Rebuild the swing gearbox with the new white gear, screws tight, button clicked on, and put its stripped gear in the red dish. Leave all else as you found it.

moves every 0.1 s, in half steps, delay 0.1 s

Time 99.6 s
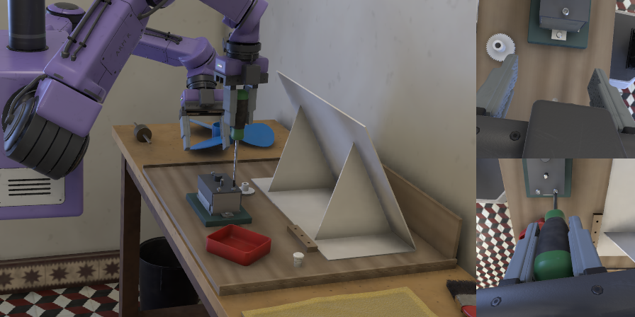C520 R506614610501600498587500549030e467535540 L490642649515582444403500474078e401587699

R498516500502452500500
R498512500503406503500
R498512500503370503500e556518462
R500512500501358504500e565528460
R500512500499356504500e566532462
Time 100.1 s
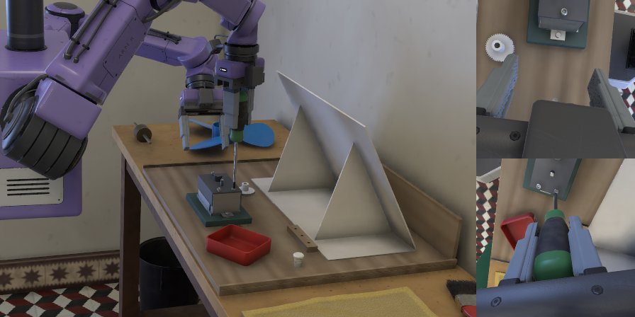C520 R505615610502600499549500587030e474537535 L490642649515582444403500474078e401587699

R500512500499356504500e563536467
R500512500500356502500e561538469
R501508496498354501500e558544472
R501508496500354502500e555548474
R501508496498354501500e552550477
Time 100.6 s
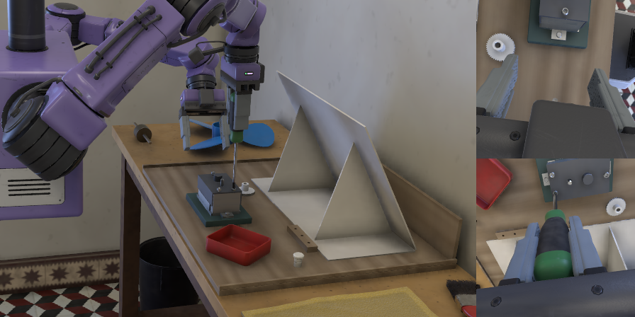C520 R505615610502600501456500590030e484543530 L490642649515582444403500474078e401587699

R503506497498356501500e549552483
R500506498498356501500
R503506497498356501500e543558490
R503506497498356500500
R503506497498356500500e537562492
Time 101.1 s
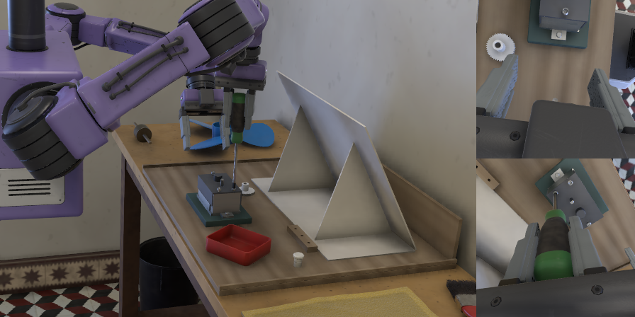C520 R505616610501600501400501502030e494554526 L490642649515582444403500474078e401587699

R502506499498356500500
R502506499498356500500e529564500
R502506499498356500500
R502506499500356500500e523564505
R502506500500356500500
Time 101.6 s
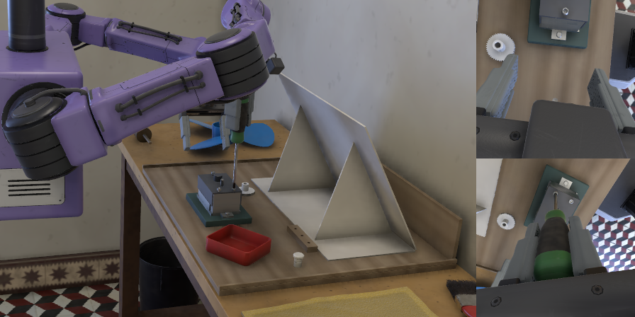C520 R506616610500600501461501408030e502569526 L490642649515582444403500474078e401587699

R502506500500356500500e517566514
R502506500500356500500
R502506500500356500500e511566515
R502506500500356500500
R500506500500354500500e504562517
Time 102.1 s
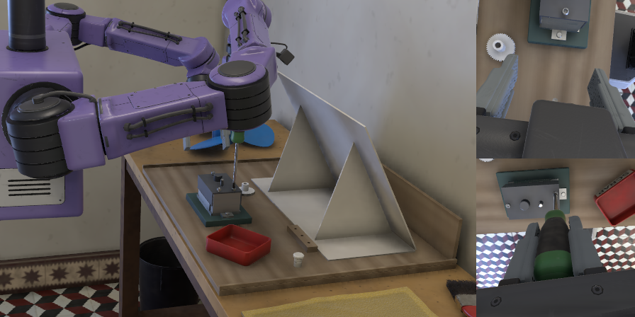C520 R506616610500600500554500416030e504579528 L490642649515582444403500474078e401587699

R500506500500354500500
R500506500500356500500e501534513
R498506500500356500500
R498506500500356500500
R498502500500364500500
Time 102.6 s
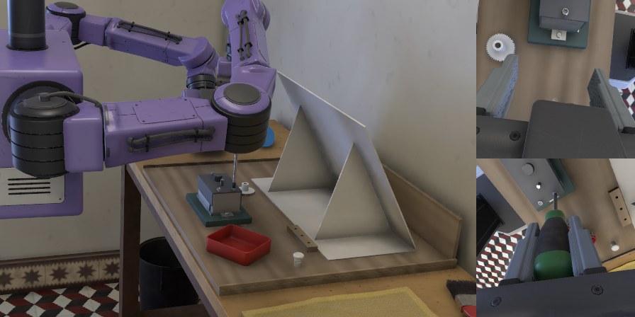C520 R506615610501600500598499519030e504589532 L490642649515582444403500474078e401586699

R500490500500412502500
R500478500500474502500
R500476500502548500500
R498484500500600500500e500454490
R500494500500630500500
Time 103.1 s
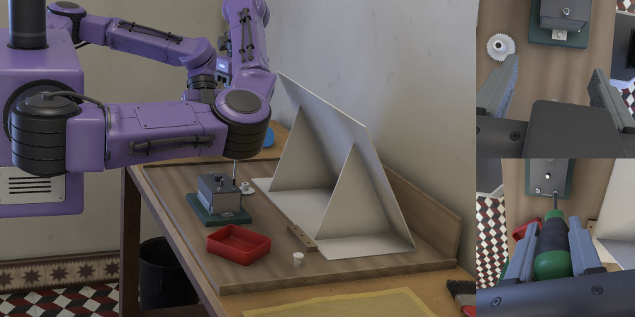C520 R506613610500600499583500555030e504589533 L490642649515582444403500474078e401586699

R502498500500640500500
R504498499502640500500e497442479
R503498497502640500500
R499498496502640500500e492446482
R500498498500642500500
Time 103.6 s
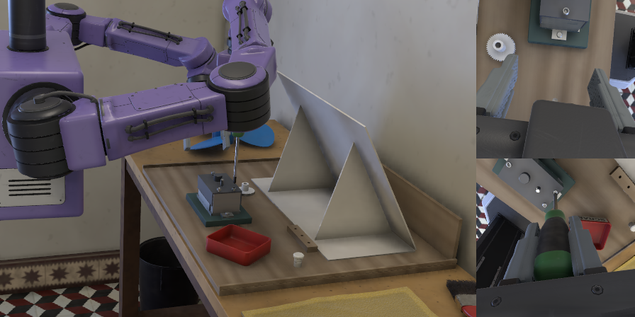C520 R506613610500600500591500458030e504577529 L490642649515582444403500474078e401587699

R500498500500642500500e486446491
R500498500500640500500
R500498498500640500500e480448489
R499500496500640500500
R499500496500642500500e474446496
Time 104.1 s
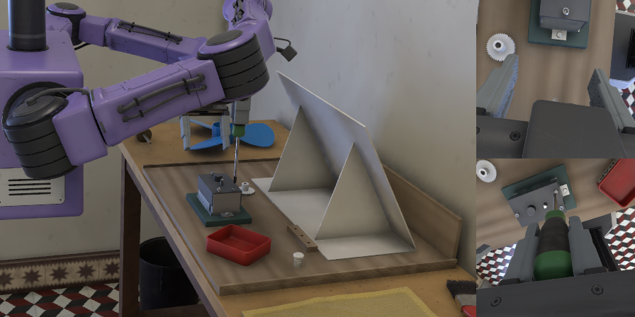C520 R506612610500600500507500400030e500564526 L490642649515582444403500474078e401587699

R499498498500640500500
R498498500502640500500e469448503
R498498500500640500500
R498498500500642500500e461450509
R498498500500642500500
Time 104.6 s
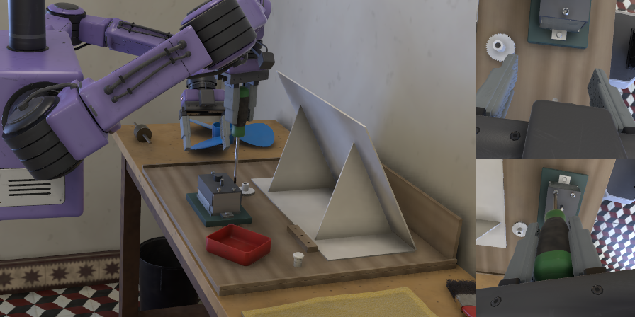C520 R506612610500600501416501446030e494553526 L490642649515582444403500474078e401587699

R498498500502640500500
R498500500502640500500e453456518
R498500500500640500500
R500500500500640500500
R500500502500640500500e453470526
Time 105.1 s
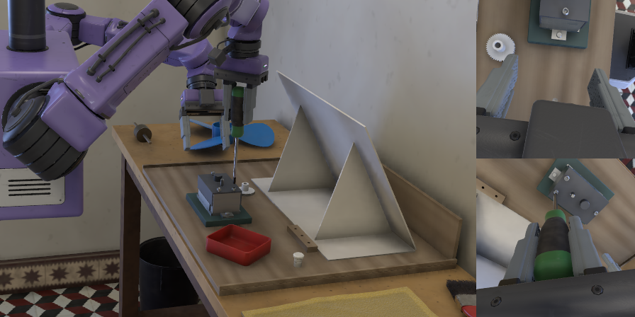C520 R505612610501600501412500548030e483542529 L490642649515582444403500474078e401587699

R500500502500640500500
R498502501500640500500e457482527
R500502500500640500500
R500502500502642500500e464488524
R502500500502642500500e473492518
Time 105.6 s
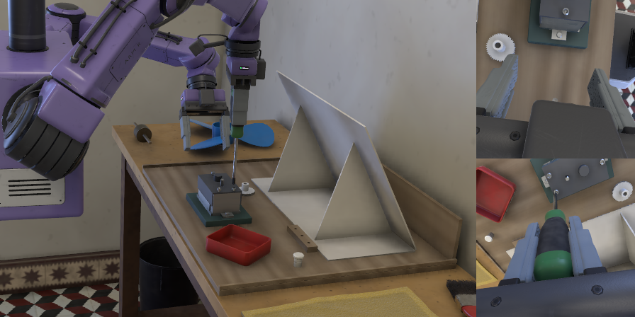C520 R505613610501600500499500600030e472537536 L490642649515582444403500474078e401587699

R502502500502642500500e489498510
R502502500500632500500e485498513
R502500500500592500500
R500500500500548500500
hold
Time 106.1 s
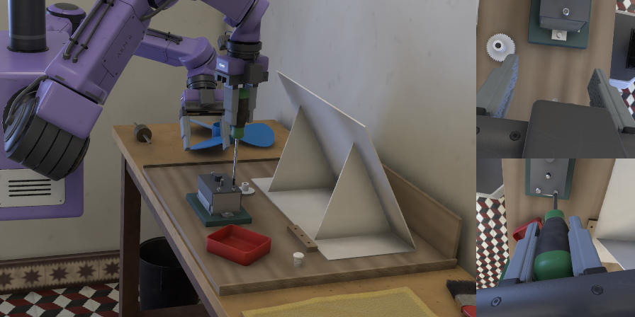C520 R506613610500600500584500555030e468535539 L490642649515582444403500474078e401587699

hold
hold
R500500498498498500500
hold
R500502498
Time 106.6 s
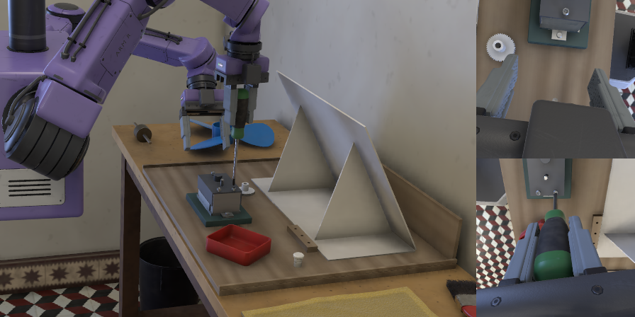C520 R506613610500600500587500549030e467535539 L490642649515582444403500474078e401587699

hold
R500510500
R500516500500492500500
R500516500500452500500
R500508500502406500500e541510475
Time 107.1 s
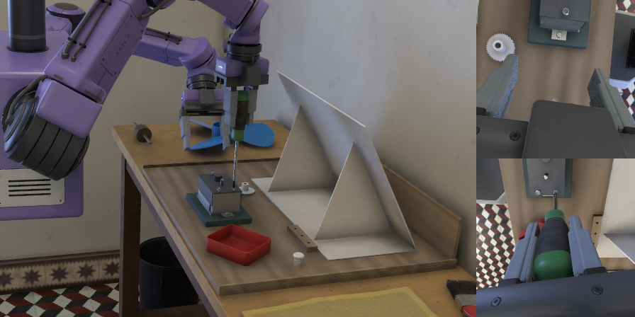C520 R506615610500600499586500550030e467536540 L490642649515582444403500474078e401587699

R499504498502372500500e555516466
R499504498501358502500
R500504498500356502500
R500504498498356501500e561536469
R499504498498356501500
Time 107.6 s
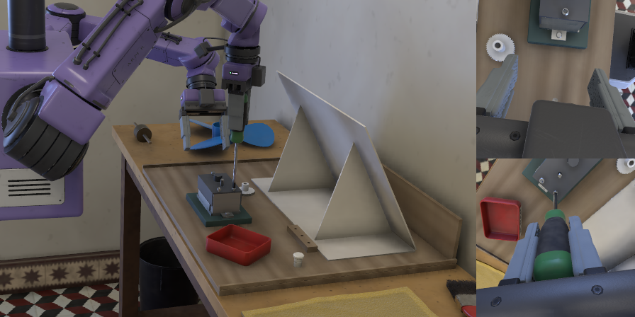C520 R506615610501600500518499598030e477539534 L490642649515582444403500474078e401587699

R500504498498356501500
R501504496499356504500e555546476
R501504496498356501500
R501504496498356501500e552554481
R501504496498356501500
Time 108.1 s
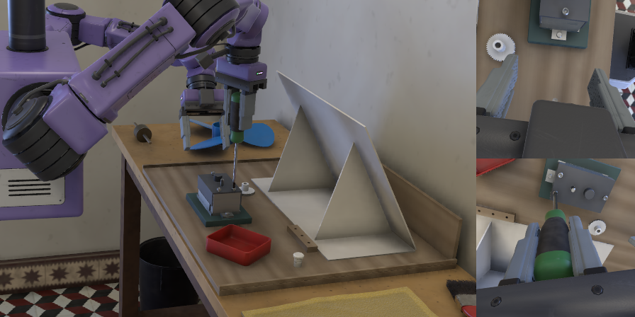C520 R506615610501600501422500562030e489547528 L490642649515582444403500474078e401587699

R501504496498356501500e543560490
R503504497498356501500
R503504497498354500500e536562496
R503504497498356500500
R503504497498356500500e531562501
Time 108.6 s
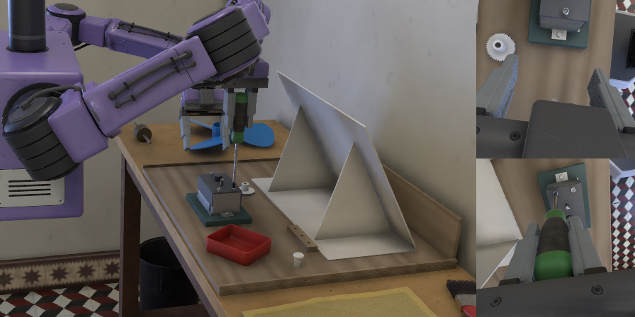C520 R506615610500600501408500460030e497559526 L490642649515582444403500474078e401587699

R502504499498356500500
R502504499498356500500e523564507
R502504499498356500500
R502504499500356500500
R502504499500356500500e512560509
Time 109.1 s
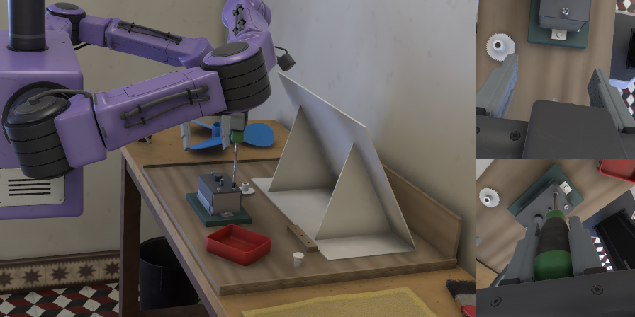C520 R506615610500600500492500400030e503571527 L490642649515582444403500474078e401587699

R502504499500356500500
R500504500500356500500e508566520
R500504500500356500500
R500504500500356500500
R500504500500356500500e500528508
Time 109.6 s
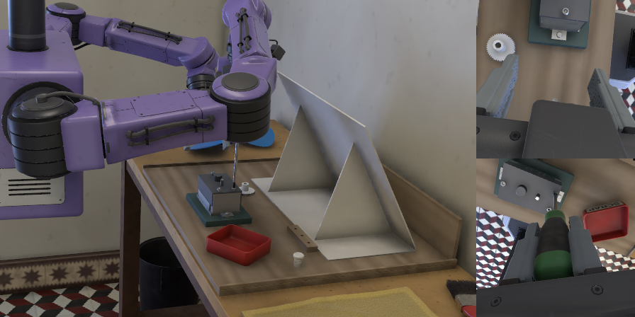C520 R506615610500600499584500446030e504584530 L490642649515582444403500474078e401587699

R500504500500356500500e500516502
R498504500500356500500
R498502500500364500500
R500490500500412500500
R500476498500474500500
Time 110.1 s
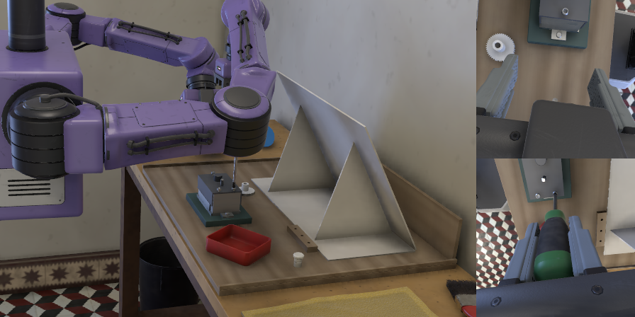C520 R506615610501600499583500556030e504590532 L490642649515582444403500474078e401587699

R500474498500548500500
R499482498500600500500
R500494500500630500500e498446483
R502498500502640500500
R502500500502640500500
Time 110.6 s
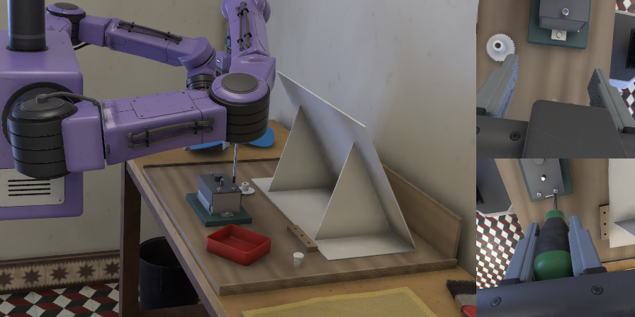C520 R506612610500600499598500520030e504582530 L490642649515582444403500474078e401587699

R500500498500640500500e491444486
R500498498500640500500
R500498498500642500500e486446491
R500498498500642500500
R500498498500640500500e479444493
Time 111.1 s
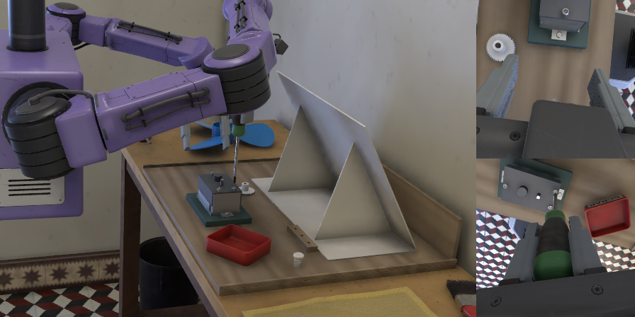C520 R506612610500600500565500424030e502570527 L490642649515582444403500474078e401587699

R500498498500640500500
R500498498500640500500e474448498
R499498498500642500500
R498500500500640500500e469450503
R498500500500640500500
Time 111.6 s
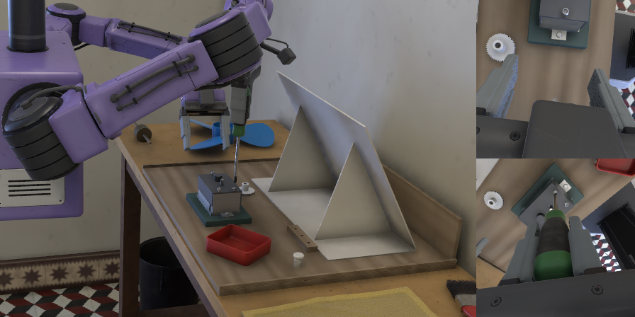C520 R506612610499600500465500406030e497558526 L490642649515582444403500474078e401587699

R498500500500640500500e463450510
R498498500500642500500
R498498500500642500500e458454515
R498498500500640500500
R498498500500640500500
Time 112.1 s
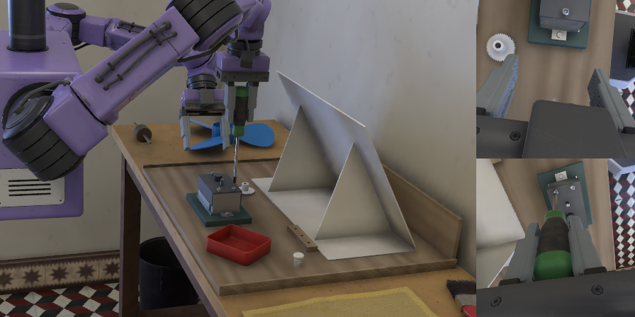C520 R506612610500600501401500486030e488546528 L490642649515582444403500474078e401587699

R498500500500640500500e449462525
R500500500500642500500e456470523
R500502500500640500500
R500502500500640500500e452478528
R500502500500640500500
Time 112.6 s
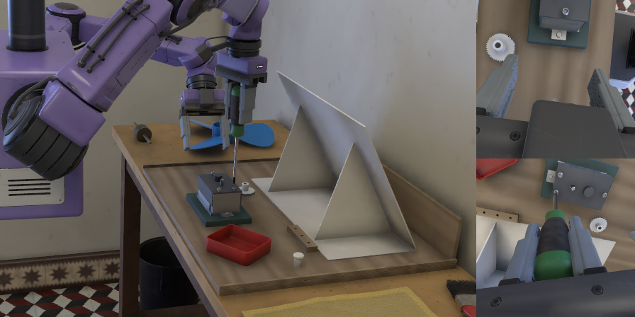C520 R506612610500600500440500580030e477538533 L490642649515582444403500474078e401587699

R500500502500640500500e459486525
R500500500500640500500e473492518
R502500500500640500500e490498508
R502502500500642498500e497500503
R502502500500634498500
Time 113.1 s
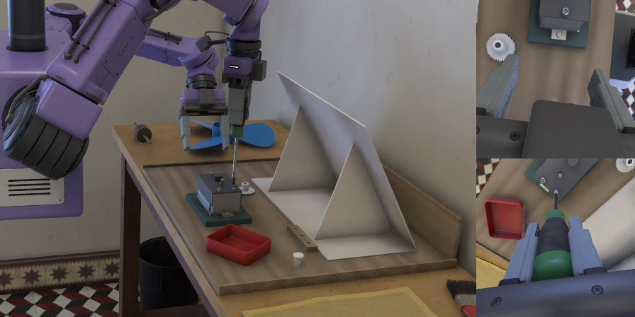C520 R506613610500600499550500587030e469536538 L490642649515582444403500474078e401587699

R500500500500594498500
R500500500500548500500
R498498500
hold
hold
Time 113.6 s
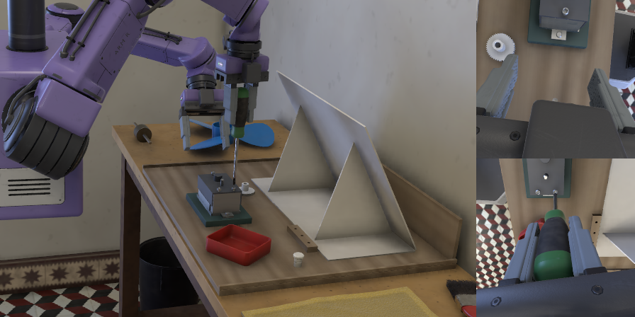C520 R506613610500600499587500549030e467535540 L490642649515582444403500474078e401587699

hold
R500502500
R500506500
R500514500
R500520498500494500500
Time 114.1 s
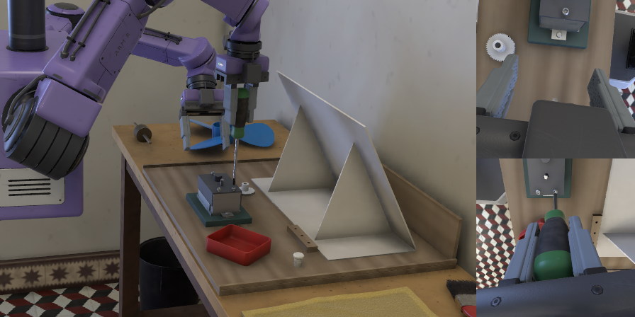C520 R506613610500600499587500550030e467535540 L490642649515582444403500474078e401587699

R498516500500454500500e525508487
R498508500502406500500e543512473
R498506500502370500500e558518464
R500506498501358502500
R500506498500356502500
